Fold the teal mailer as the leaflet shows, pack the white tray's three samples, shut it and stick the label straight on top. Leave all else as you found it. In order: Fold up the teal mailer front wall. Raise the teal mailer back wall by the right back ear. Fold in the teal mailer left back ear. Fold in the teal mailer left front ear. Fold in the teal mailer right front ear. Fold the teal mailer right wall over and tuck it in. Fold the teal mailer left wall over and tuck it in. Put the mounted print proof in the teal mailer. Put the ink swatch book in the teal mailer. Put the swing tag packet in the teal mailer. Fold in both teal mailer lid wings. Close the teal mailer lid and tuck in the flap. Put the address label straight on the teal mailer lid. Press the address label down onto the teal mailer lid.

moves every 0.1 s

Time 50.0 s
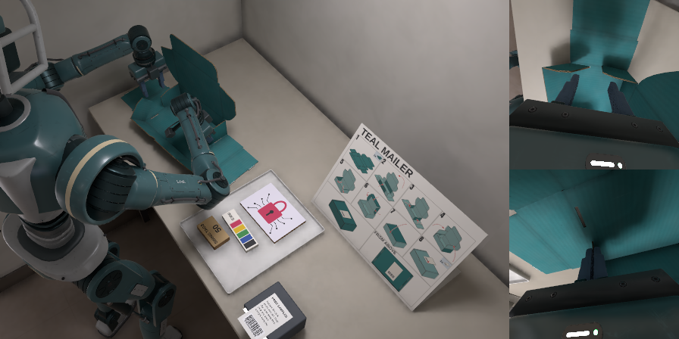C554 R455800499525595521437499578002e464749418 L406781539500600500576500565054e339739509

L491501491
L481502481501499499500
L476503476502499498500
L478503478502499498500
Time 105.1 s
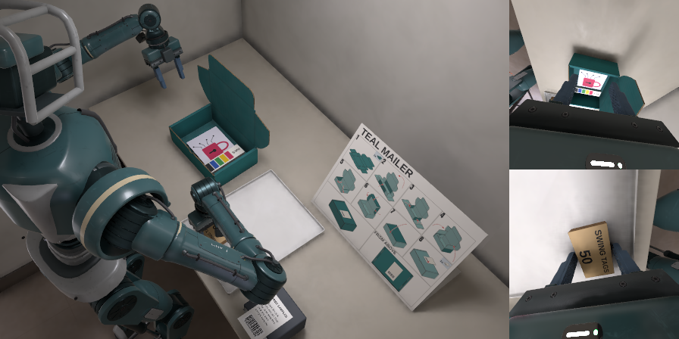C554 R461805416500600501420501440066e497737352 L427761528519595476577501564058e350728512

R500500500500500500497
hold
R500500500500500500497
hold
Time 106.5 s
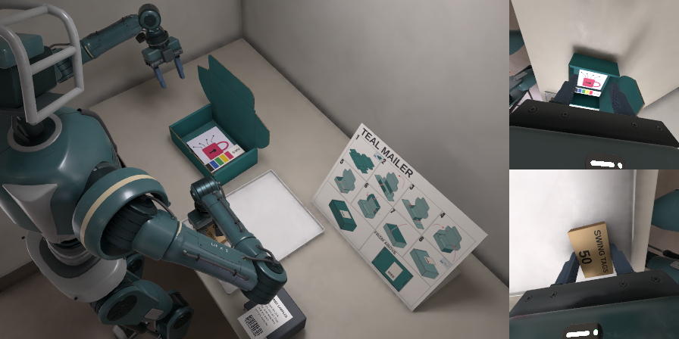C554 R461802416500600501420501440054e497737352 L427761528519595476577501564058e350728512

R504463503
R511457510
R523460521501499498500
R538469535503498497500
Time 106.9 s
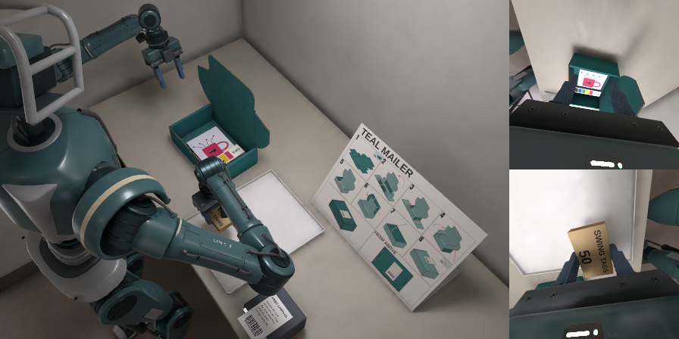C554 R468786422502600502421503439054e501731355 L427761528519595476577501564058e350728512

R542477547503498496500
R537481555503499497500
R519486559502499498500
R499491560
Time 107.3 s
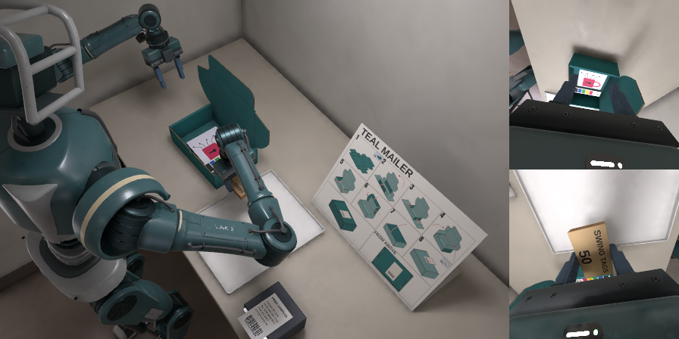C554 R481780442506600505422508438054e503729370 L427761528519595476577501564058e350728512

R482496558500499500500
R473499556499500501500
R469501554498500501500
R468501553498500501500
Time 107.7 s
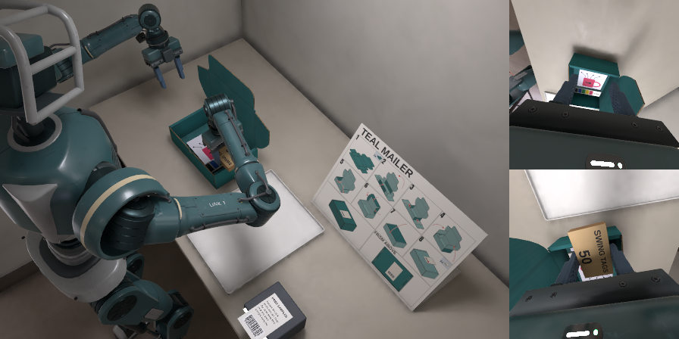C554 R470779469504600503422505437054e495730395 L427761528519595476577501564058e350728512

R468501553499500502500
R467501553499500502500
R469501552
R471501548500500501500
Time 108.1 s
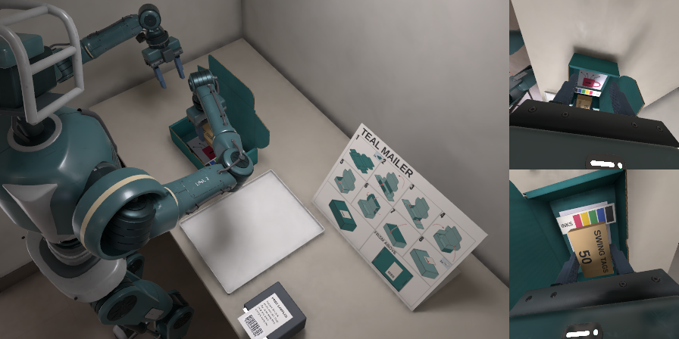C554 R456780491501600501422501437054e479727417 L427761528519595476577501564058e350728512

R479501535500500501500
R490501517
hold
hold
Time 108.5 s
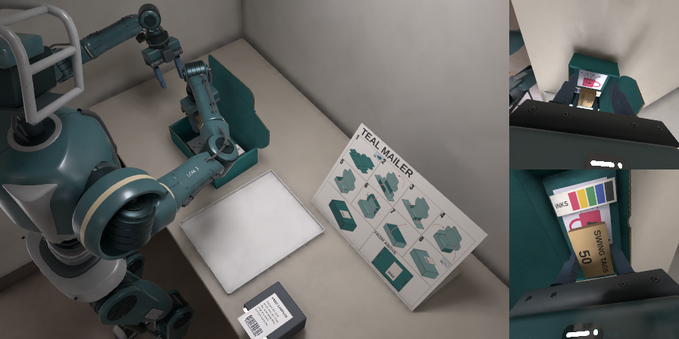C554 R453780497500600500422500437054e470724425 L427761528519595476577501564058e350728512

hold
R500515500
R500530501
R501539501
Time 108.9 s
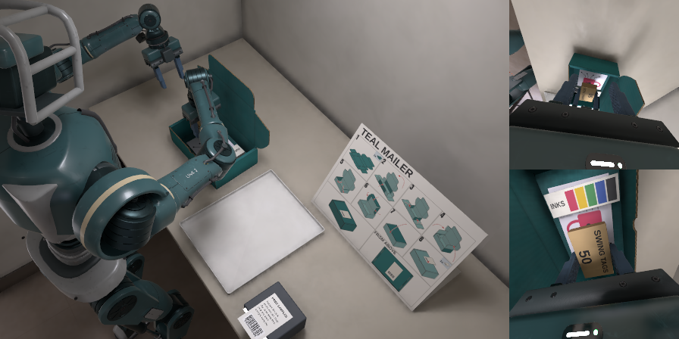C554 R452788497500600500422500437054e469727425 L427761528519595476577501564058e350728512

R501537501
R500531500
R500524500
R501519501501501500500
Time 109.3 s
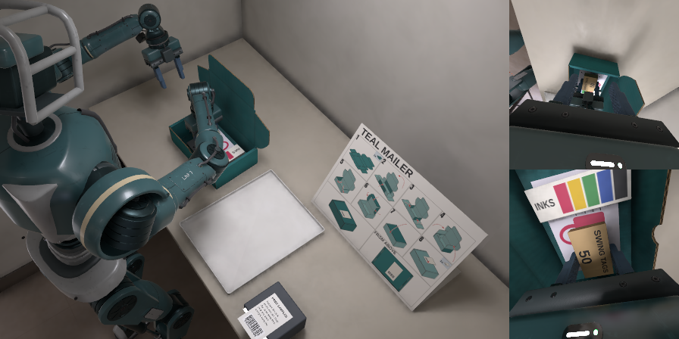C554 R453800497500600500422500437054e464731425 L427761528519595476577501564058e350728512

R500515501
R500508500
hold
hold
R501500500500500500510 L501497502
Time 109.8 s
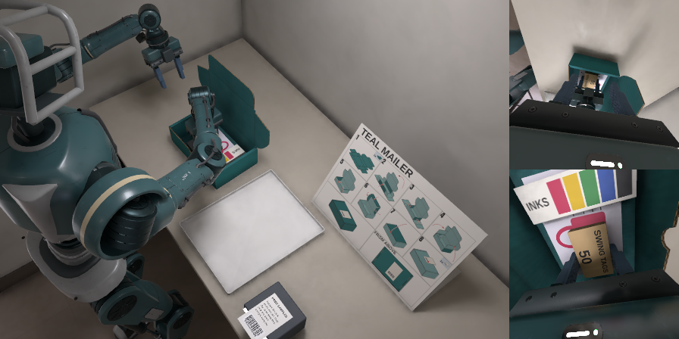C554 R453804498500600501422500438054e462732425 L427761528519595476577501564058e350728512

R501497500e504495501 L503494505
R500481500 L507493507499500499500
R500464499 L510493509
R501453497500499501500 L512491512
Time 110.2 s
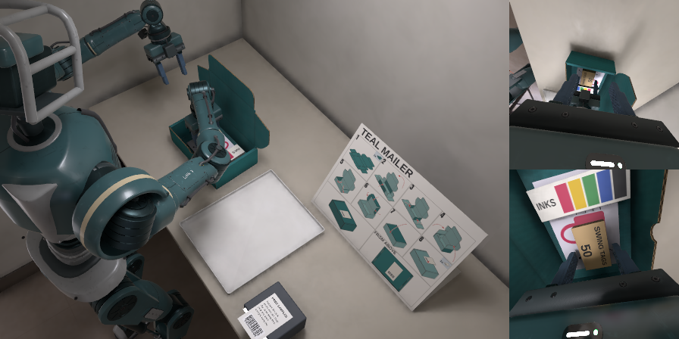C554 R453796497500600501422501438064e466729425 L430758531520595475577500564058e354726512

R506451492501499502500 L513490513
R517460478505500505500 L514490514500500499500
R529471463509500508500 L515490515499500499500
R536481454512500511500 L515490515
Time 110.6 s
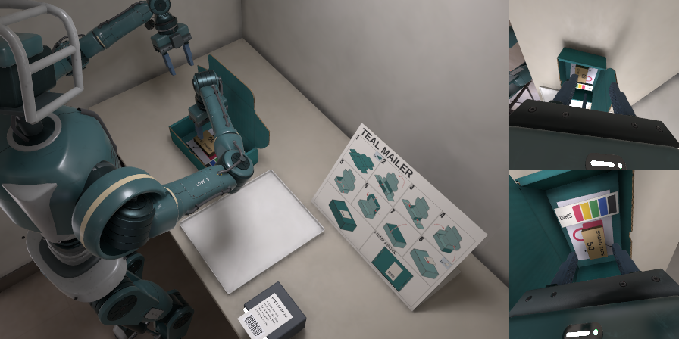C554 R459779489494599509422501437064e482729413 L435754537521594474577501564058e362722513

R538485452513500512500 L515490514
R537486452513500512500 L514492513
R538485453513500511500 L514495510500500499500
R540484456513500511500e521496428 L512500504
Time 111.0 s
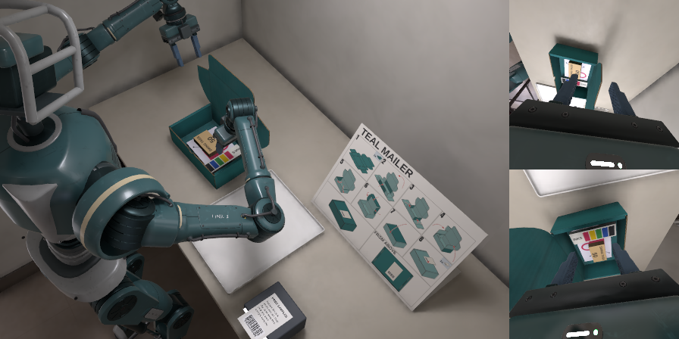C554 R476772469479594528422501438064e498733382 L441750542521594473577501563058e371717513

R543482461513500512500 L510505500
R549477478513500511500 L508508497
R553474498512500510500 L506509495
R550476515510500509500 L504509495
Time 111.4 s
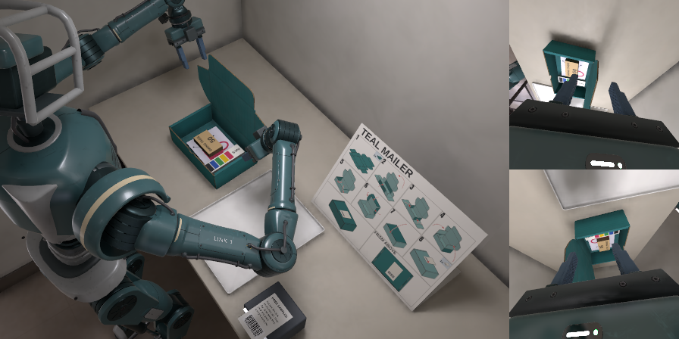C554 R496762459466583544422501437064e503729363 L445753541521594473577500563058e374717512

R539482523508500507500 L504509495
R517497524505500504500 L505509495
R497511522 L505509494
R486520521 L504508494
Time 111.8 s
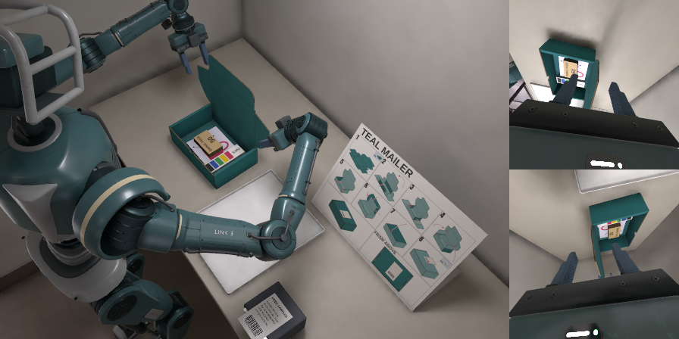C554 R505760468460577550422500437064e502729372 L447757539521594473577500563058e374719511

R485519519 L504507495
R490512511 L503505497
R496505504
hold
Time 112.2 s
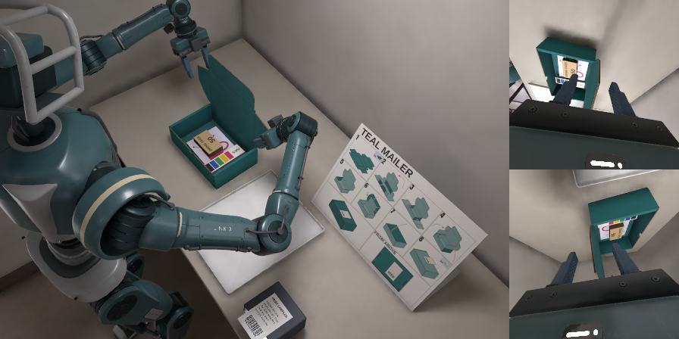C554 R501766473460577550422500438064e500732376 L448759537522594473577500563058e375721511

hold
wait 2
L499500501
hold
hold
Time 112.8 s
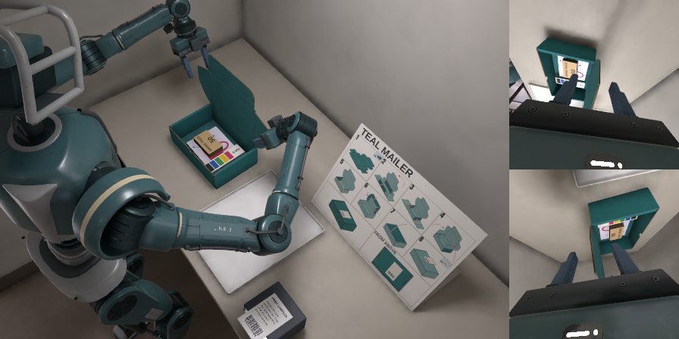C554 R501766473460577550422500438064e500732376 L448759538522594473577500563058e375721511

hold
R500500498501501500460 L500499500500500500460
R500500497501501500460 L501500500500500500460
R500501498500500500460 L501500500500500500460
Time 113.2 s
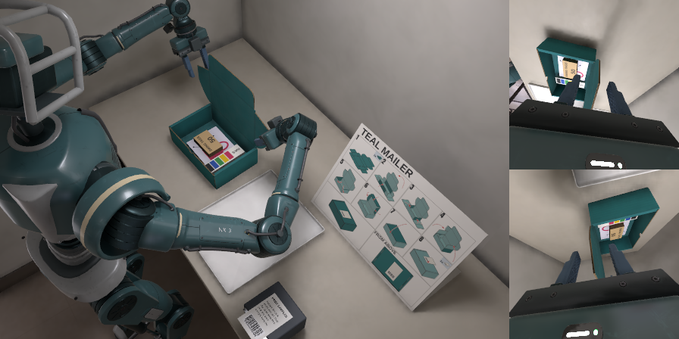C554 R501766473461576551421501438049e500732375 L448759538522594473577500563045e375720511

R500500500500500500460 L500500500500500500460
R500500500500500500460 L500500501500500500464
R500500500
hold
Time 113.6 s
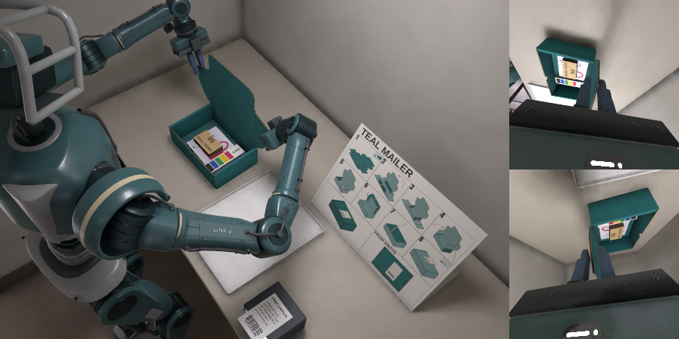C554 R501766473461576551421501438013e500732374 L448759538522594473577500564009e375720511

R499500500500502500500 L500500499500499500500
R497500497500509499500 L497500496500491499500
R493500495501517499500 L494499493501483498500
R489500494500524499500 L492499490500476499500
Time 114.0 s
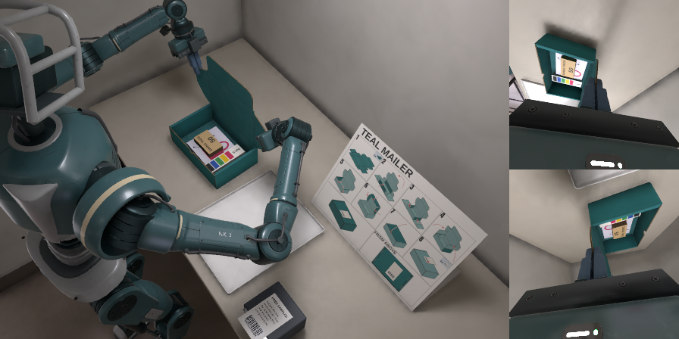C554 R499765472468576556414502448002e500733369 L447759537525594477569499572002e370724511

R488501494500529500500 L492499490500471499500
R487503495500531499500 L493499488500469499500
R486503496500531499500 L494500487500469498500e473514497
R485504497501531498500 L494501486500469496500
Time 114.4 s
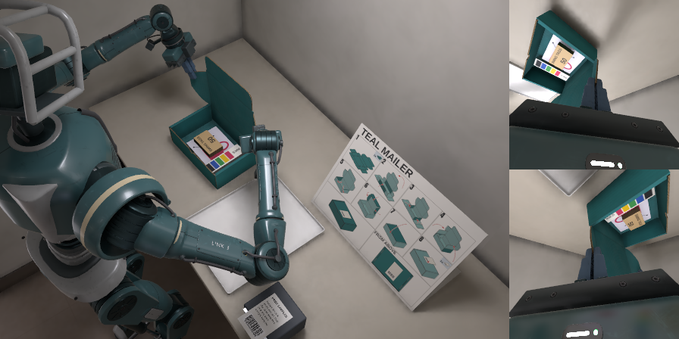C554 R495765470492575566401503484002e498737360 L444759533533594489537498593002e358731510

R484505498502531498500 L495501485501469495500
R484506499502531498500 L496501485501469495500
R485506501503530498500 L497501485500469495500
R485506502503530498500 L499502486500470494500
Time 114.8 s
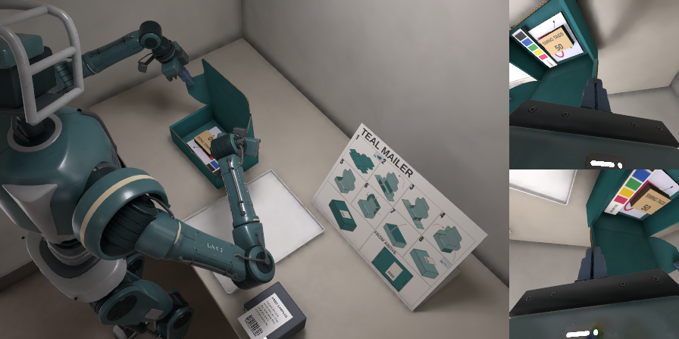C554 R487765469528569566406505534002e490747364 L442760526540591510487495599002e351737507

R486506503504529498500 L499503487500471494500
R487506504505527498500 L500503487500472493500
R488507504506526497500 L500504487500474491500
R489508502507523496500 L498505487501477490500
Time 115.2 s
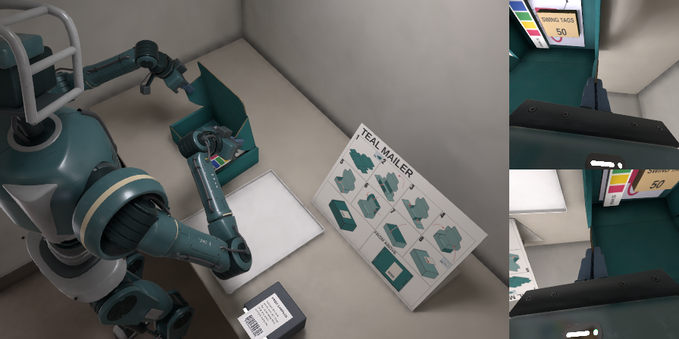C554 R482767471554562556427502568002e476758375 L442761520541586528449497586002e350743502

R489509500509519494500 L497507487503481488500
R490512497510513491500 L494509488506487486500
R491514495511508488500 L491512489508493484500
R493517493512503485500 L489514490511498483500
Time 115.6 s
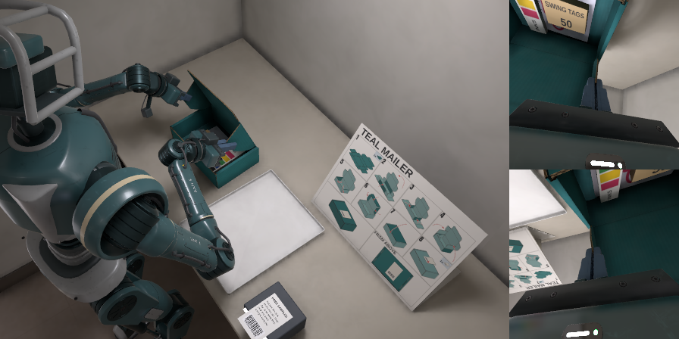C554 R478770470570549553441498581002e467763375 L440765516548577543433501574002e341751494

R495518492511501483500 L488515491512500484500
R497517492509499484500 L489514493512503487500
R499515493506498486500e503499489 L491512496511504490500
R501510496502498491500 L495507498506503494500
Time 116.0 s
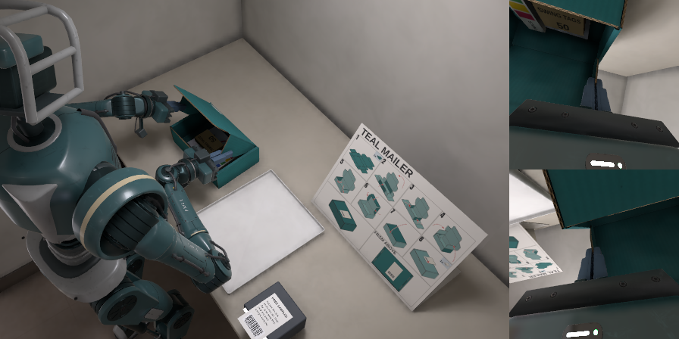C554 R474776467577521561438498579002e466764368 L435772513564554554435500576002e325753485

R502506498
R502503499499502499500
hold
hold
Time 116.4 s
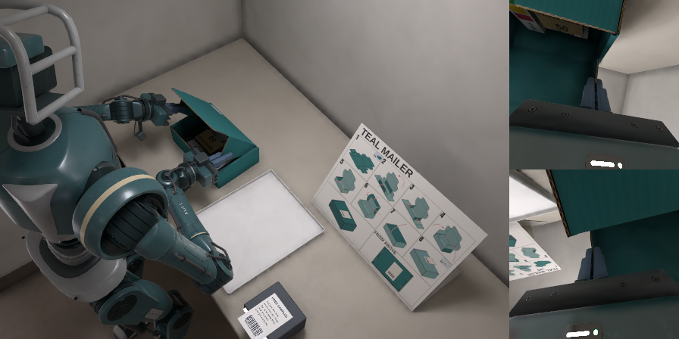C554 R474777467576518562437499578002e467764368 L435773512566552555436500577002e324753485

L499499500499500500540
L499499500499500500540
L500499500499500500540
L500501500499500500540
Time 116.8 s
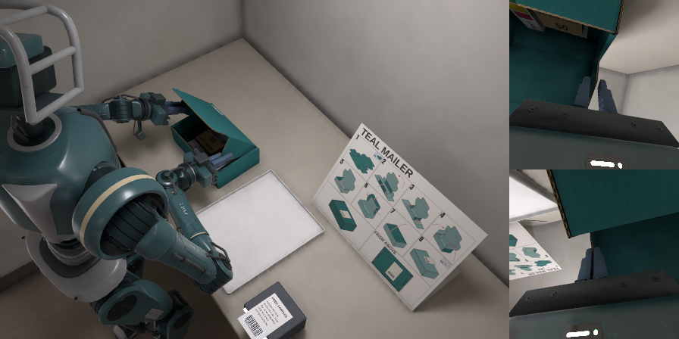C554 R474777467577518561438499578002e467764368 L434772512566552555436500577016e324753485

L500501500500500500540
L500501500500500500534
hold
hold
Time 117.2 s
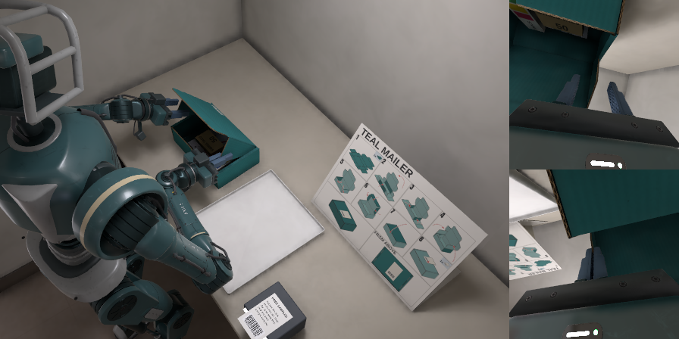C554 R474777467577518561438499578002e467764368 L435772512566552554436500577057e324753485

L500500500
hold
L498498499
L489491495501501504500
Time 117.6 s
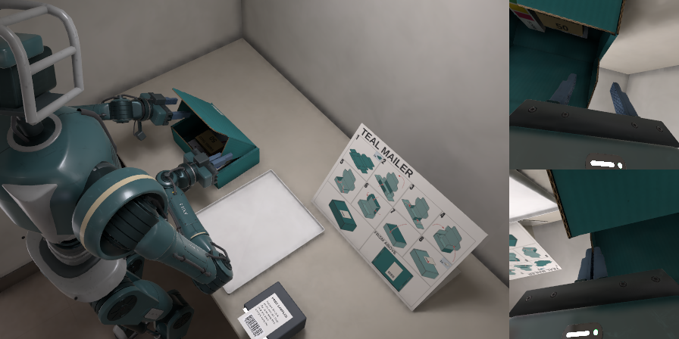C554 R474777467577518561438499578002e467764368 L434772512566552554436500577064e324753485

L480483493501503508500
L479483502502508514500
L483487515504513520500
L488488521504516523500
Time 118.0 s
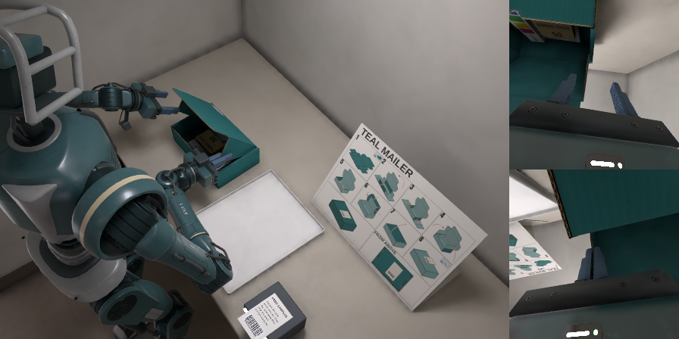C554 R474777467577518561438499578002e467764368 L426766513560562550446486583064e319743494

L492487519503517523500
L496484514501519522500
L501481511500520521500
L505479508499520520500
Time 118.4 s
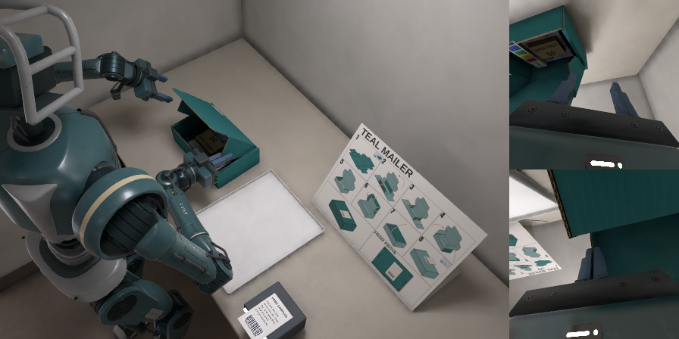C554 R474777467577518561438499578002e467764368 L424758520549579536477472593064e324731505

L508478506498521520500
L509478505498521520500
L509478504498521520500
L511478502498522519500
